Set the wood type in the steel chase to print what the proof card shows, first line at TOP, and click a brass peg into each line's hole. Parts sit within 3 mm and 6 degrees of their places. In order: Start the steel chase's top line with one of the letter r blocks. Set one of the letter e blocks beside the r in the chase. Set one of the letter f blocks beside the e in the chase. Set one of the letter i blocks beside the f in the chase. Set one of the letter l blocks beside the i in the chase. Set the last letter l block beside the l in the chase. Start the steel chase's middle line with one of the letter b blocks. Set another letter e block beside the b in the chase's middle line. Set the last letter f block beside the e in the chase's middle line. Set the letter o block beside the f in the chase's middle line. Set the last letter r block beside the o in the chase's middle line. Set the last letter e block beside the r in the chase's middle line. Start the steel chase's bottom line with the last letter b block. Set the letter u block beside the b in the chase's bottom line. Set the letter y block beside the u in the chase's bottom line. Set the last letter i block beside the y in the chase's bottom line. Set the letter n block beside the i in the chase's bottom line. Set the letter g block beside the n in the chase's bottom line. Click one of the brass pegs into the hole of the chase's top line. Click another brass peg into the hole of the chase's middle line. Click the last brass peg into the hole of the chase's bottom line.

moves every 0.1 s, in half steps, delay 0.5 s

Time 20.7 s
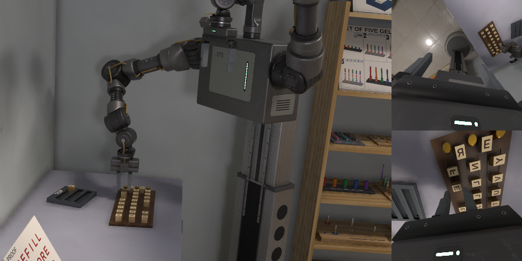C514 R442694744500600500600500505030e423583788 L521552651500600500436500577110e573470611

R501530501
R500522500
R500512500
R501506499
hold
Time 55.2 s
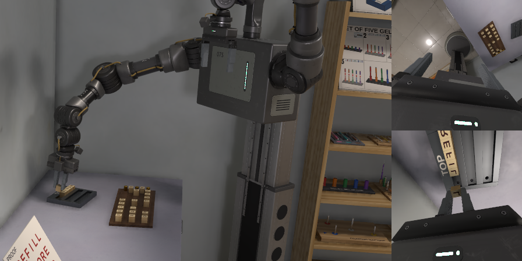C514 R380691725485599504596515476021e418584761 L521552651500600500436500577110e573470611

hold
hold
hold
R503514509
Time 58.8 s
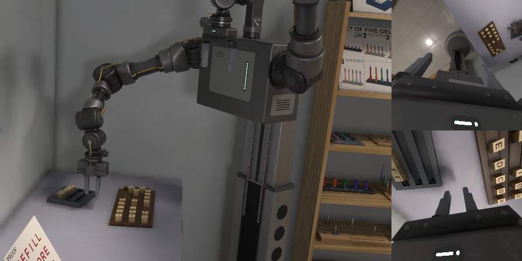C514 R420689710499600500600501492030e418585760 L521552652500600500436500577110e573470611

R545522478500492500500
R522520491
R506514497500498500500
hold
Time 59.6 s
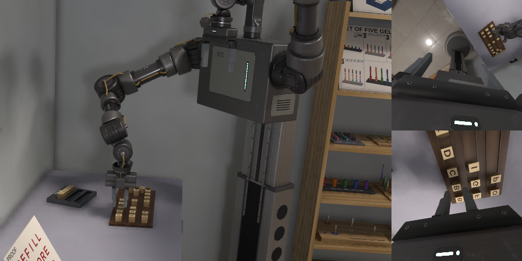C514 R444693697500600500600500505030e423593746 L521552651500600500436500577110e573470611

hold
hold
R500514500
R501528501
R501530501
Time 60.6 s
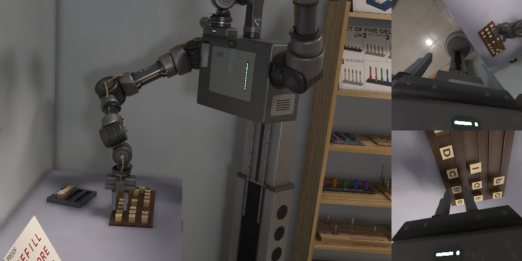C514 R445698698500600500600500505030e425596746 L521552651500600500436500577110e573470611

R500500500500500500470
hold
hold
hold
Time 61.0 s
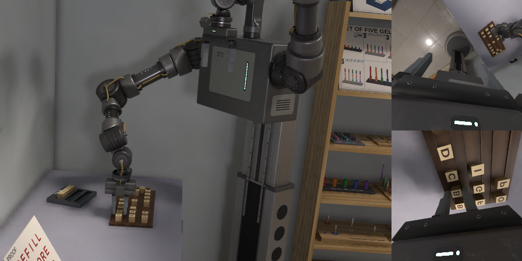C514 R445700698500600500600500505030e425597746 L521552651500600500436500577110e573470611

hold
hold
R500492500
R500478500
R496460504
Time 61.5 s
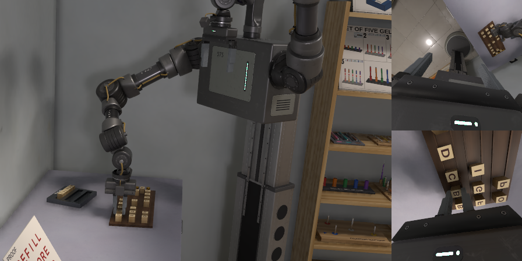C514 R444700698500600500600500505021e425597746 L521552651500600500436500577110e573470611

R488444511
R472444529e473454530
R451462551501504501500
R435482566500508503500
R428494572500512506500
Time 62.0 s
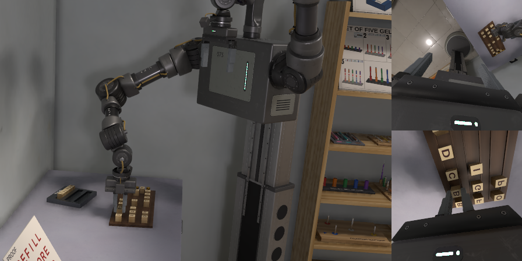C514 R444696698500600500600500505021e424595747 L521552651500600500436500577110e573470611

R428498572500512506500
R429500571501512507500
R429500571500514508500
R429500571500514508500
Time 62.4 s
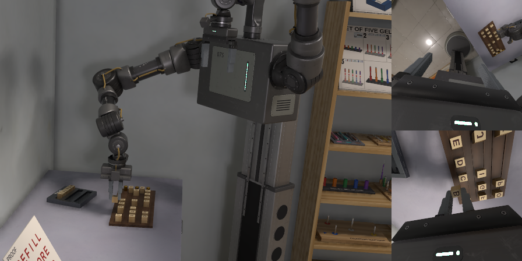C514 R435688707498600500600502502021e419587757 L521552651500600500436500577110e573470611

R429500571501514507500
R428500572501514507500
R429502571501514507500
R428504572503512509500
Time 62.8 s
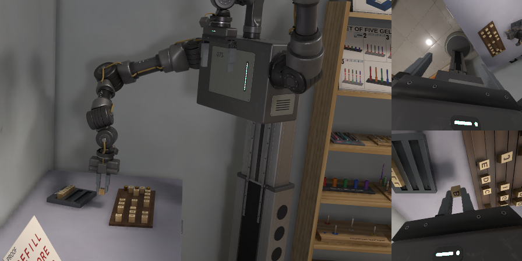C514 R420687722494600500600506493021e418583772 L521552651500600500436500577110e573470611

R438510560501510507500
R456520544500510506500
R476522525501506504500
R491516511
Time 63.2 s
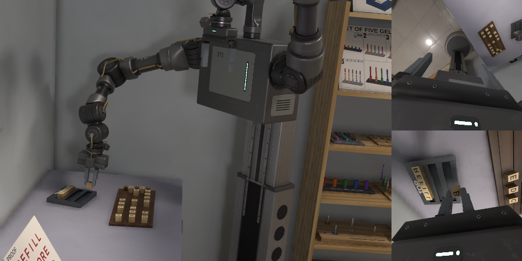C514 R405688737489599502598511483021e420579783 L521552651500600500436500577110e573470611

R499508501
R501506499e499498496
Re497496494
hold
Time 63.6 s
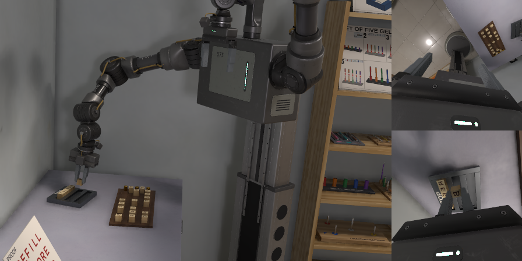C514 R396691747485599504596515477021e421580787 L521552652500600500436500577110e573470611

hold
R501514504
R501526507
R503528506
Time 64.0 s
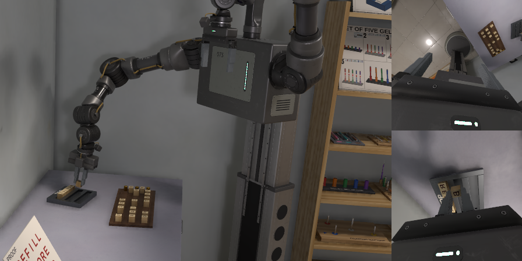C514 R395693747485599504596516477021e421580786 L521552651500600500436500577110e573470611

R503518503
R504508502
R507504502499500499500
R506504503497500491500
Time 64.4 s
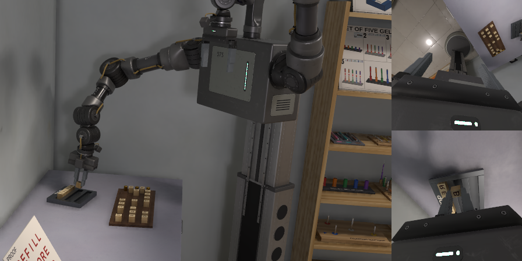C514 R396695747485599504596516477021e421582785 L521552651500600500436500577110e573470611

R501508504496500484500
R500510506495500480500
R500510508495500480500
R500506506496500487500
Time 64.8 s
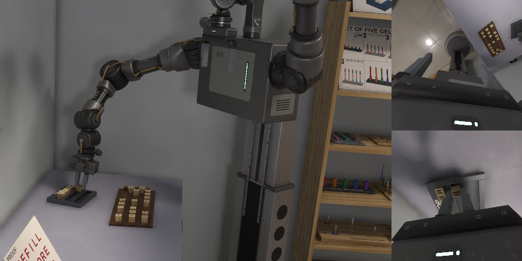C514 R396698748485599504596515477021e422583785 L521552651500600500436500577110e573470611

R499502501499500496515
R500500503501500499510
hold
R500500500
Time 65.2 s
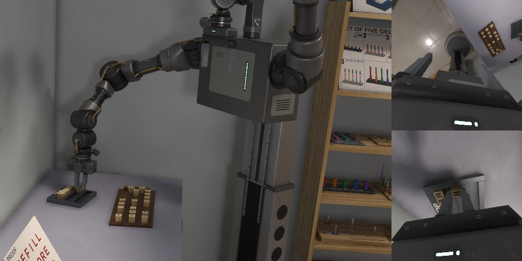C514 R396700749498600501597502476021e421584783 L520552651500600500436500577110e573470611

R500498497
R501486499
R503470497
R516454494
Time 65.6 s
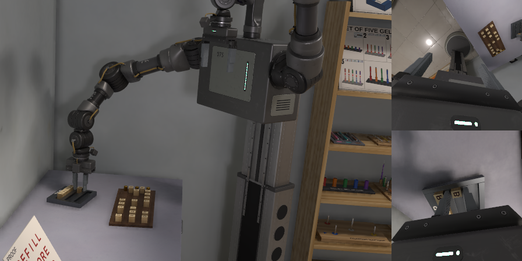C514 R396700750500600500597500476031e421584782 L521552651500600500436500577110e573470611

R533446483
R562458470500496500500
R582478456500492500500
R595494453500486500500
R597498451500482500500
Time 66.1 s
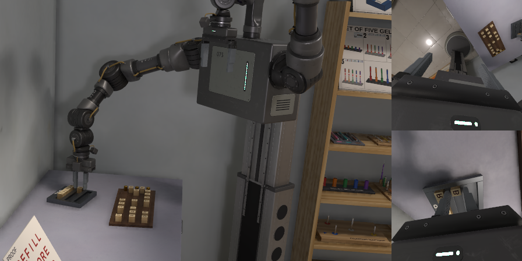C514 R397696749500600500597500476031e421581785 L520552651500600500436500577110e573470611

R597500451500480500500
R595502453500480500500e494516462
R594504454500480497500e496522455
R588506454500480497500e499528452
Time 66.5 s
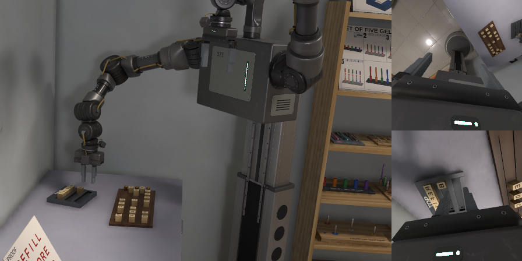C514 R410689742500600500598500480031e421579787 L521552652500600500436500577110e573470611

R568516464500484500500e504532458
R545522478500488500500e505526468
R522520491
R507514499
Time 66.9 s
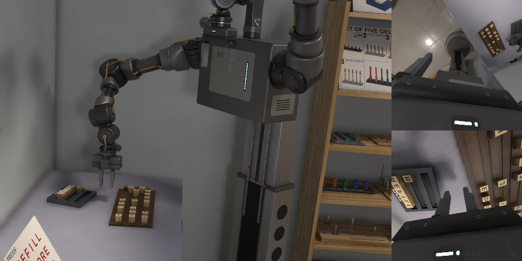C514 R430689732499600500600501494031e420583779 L521552651500600500436500577110e573470611

R501508501
R500504500
hold
hold
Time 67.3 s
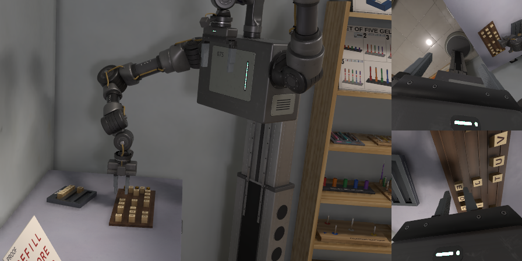C514 R443692726500600500600500505031e421588773 L521552651500600500436500577110e573469611

hold
hold
R500514500
R500528500
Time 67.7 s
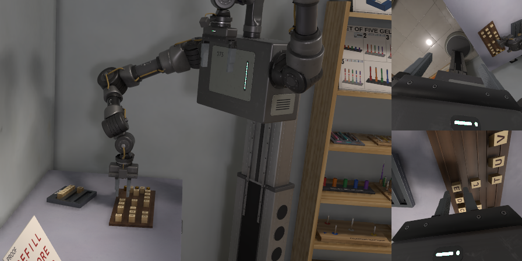C514 R443694726500600500600500505031e421589773 L521552652500600500436500577110e573469611

R501530501
R501522501
R500512500
R500506500
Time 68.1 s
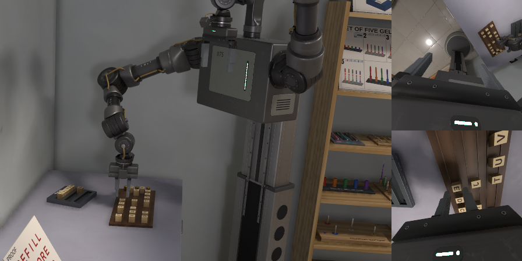C514 R443695726500600500600500505031e422590772 L521552651500600500436500577110e573469611

hold
hold
R501500499500500500469
hold
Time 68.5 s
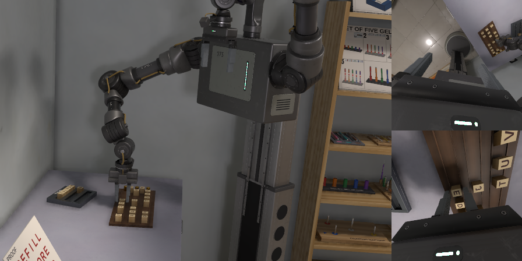C514 R443700726500600500600500505031e423592772 L521552651500600500436500577110e573469611

hold
hold
R500496500
R500484500
R497470500
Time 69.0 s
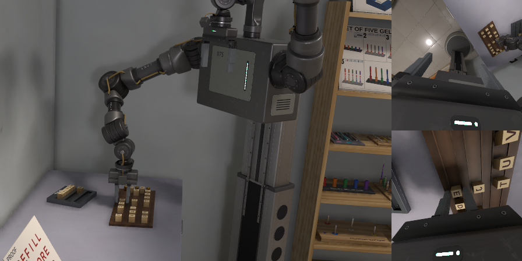C514 R443700726500600500600500505028e423593772 L521552651500600500436500577110e573469611

R489452502
R474440508
R444452516500504503500
R414472525501508504500
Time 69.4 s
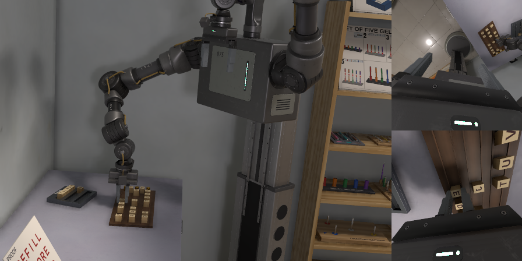C514 R443700726500600500600500505021e423592772 L521552651500600500436500577110e573469611

R398490529501514507500
R396498529501518510500
R394500530500520511500
R394500530500520511500
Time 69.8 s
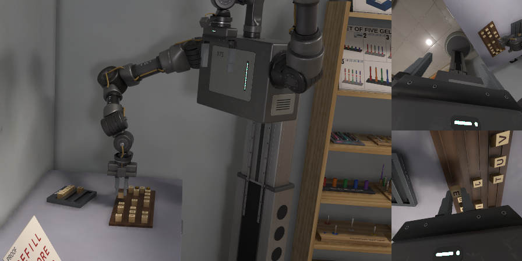C514 R439689727500600500600500505021e420585776 L521552651500600500436500577110e573469611

R397502530501520513500
R406506528502520511500
R427514521501516510500
R451522512501512507500
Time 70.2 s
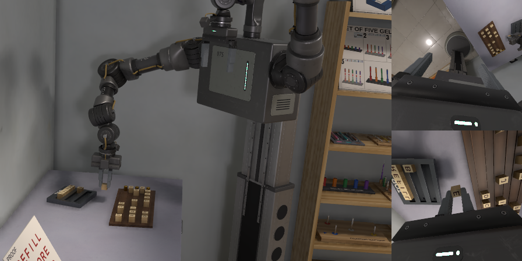C514 R419688733495600501600505494021e420580782 L521552652500600500436500577110e573469611

R479522506e499508487
R494514503e498502489
Re499500496
R501502499
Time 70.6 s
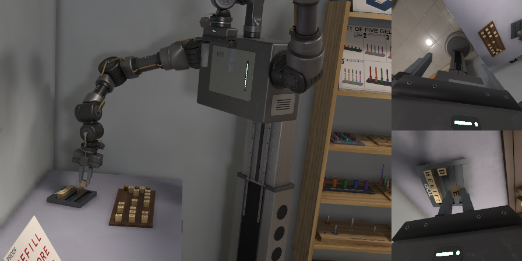C514 R398688739487599503597513480021e420580782 L521552651500600500436500577110e573469611

hold
hold
hold
R503514506
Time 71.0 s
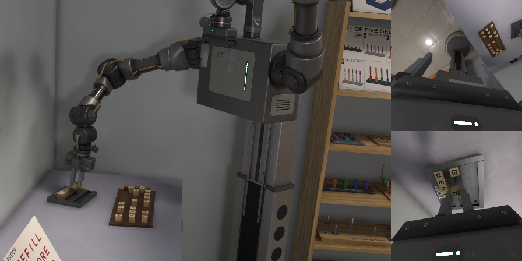C514 R394692740485599504596515476021e420581780 L520552651500600500436500577110e573469611

R504528513
R504528513
R503518509
R507510504
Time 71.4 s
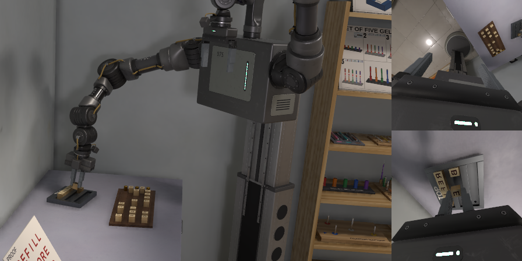C514 R394693740485599504596515476021e420581780 L521552651500600500436500577110e573470611

R508504503
R505502506499500493500
R504506510495500483500
R502510511494500479500
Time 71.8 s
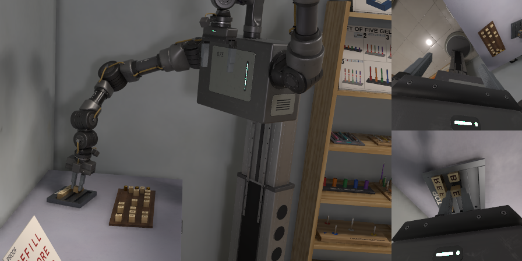C514 R394697742485599504596515476021e421584779 L521552651500600500436500577110e573469611

R501512513495500480500
R500508508498500486500
R499502501499500496515
R500500500500500500510
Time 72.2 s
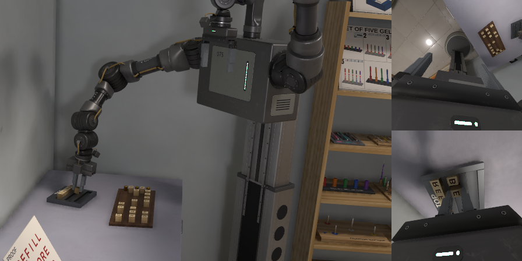C514 R395699743490600502597510476021e421584780 L521552651500600500436500577110e573469611

hold
hold
R500498500
R500484500
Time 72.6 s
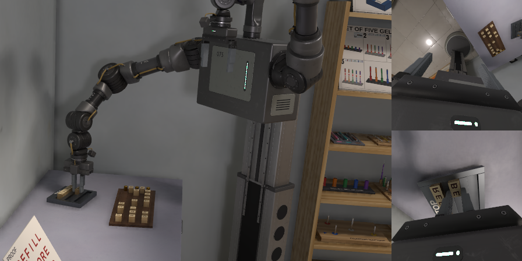C514 R395700745500600500597500476021e421585778 L521552651500600500436500577110e573470611

R501468499
R513452488
R528448474
R550460454500496500500
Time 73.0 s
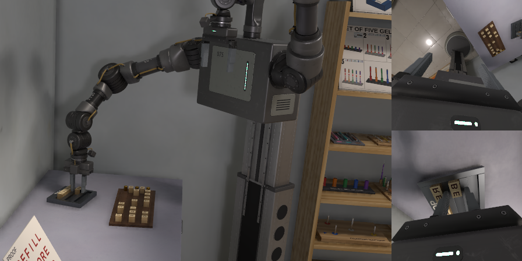C514 R395700745500600500597500476031e421585778 L521552652500600500436500577110e573470611

R567478440501494499500
R576492432501492499500
R578498428500490500500
R578500428500488500500
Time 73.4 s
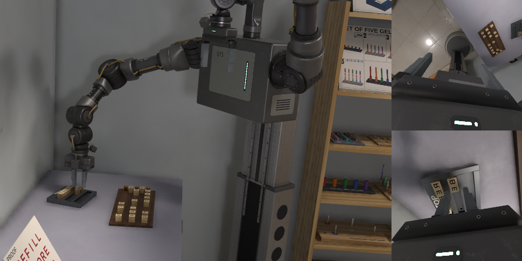C514 R398692742500600499597500476031e420580782 L521552651500600500436500577110e573470611

R578500431500488500500
R576500432500490500500
R579502432501490499500e500518432
R578500431501488499500
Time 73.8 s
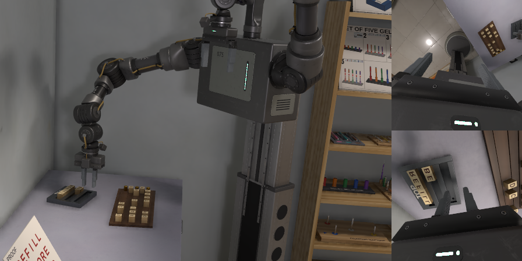C514 R412689729500600500598500482031e419581777 L521552651500600500436500577110e573470611

R576500429500488500500
R578500431500488500500
R578500431500488500500
R576502432500488500500
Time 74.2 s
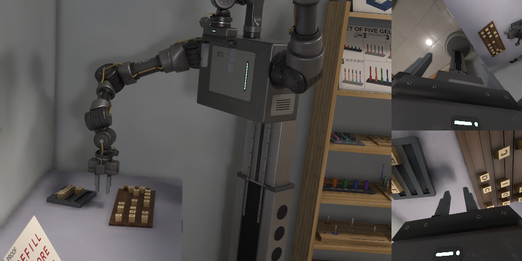C514 R429689714500600500599500489031e419586765 L521552652500600500436500577110e573470611

R575506436500490500500
R556516451500492500500
R537524466500494500500
R516520485500496500500
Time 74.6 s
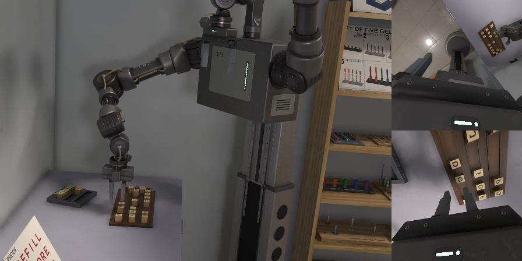C514 R444689700500600500600500498031e421591748 L521552651500600500436500577110e573470611

R504512496
R499506501
R501504501
hold
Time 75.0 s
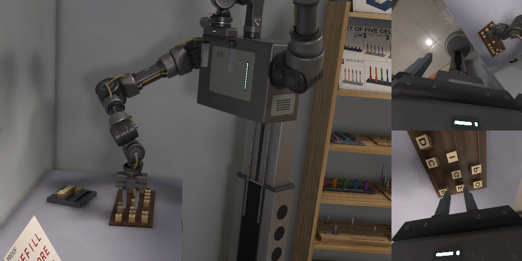C514 R457692689500600500600500504031e427596735 L521552651500600500436500577110e573470611

hold
hold
hold
hold
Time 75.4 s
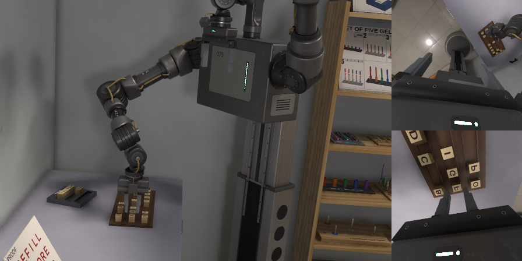C514 R457694689500600500600500505031e428597734 L521552652500600500436500577110e573470611

hold
R500514500
R499528501
R500532500
R499524499
R500514500
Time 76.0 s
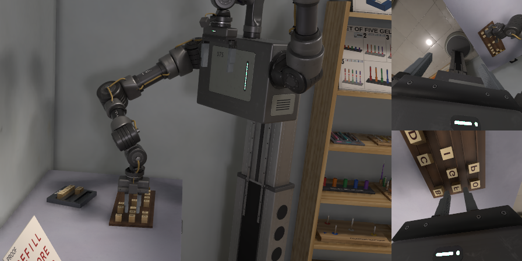C514 R457694689500600500600500505031e428597734 L521552651500600500436500577110e573470611

hold
hold
R501500499500500500469
hold
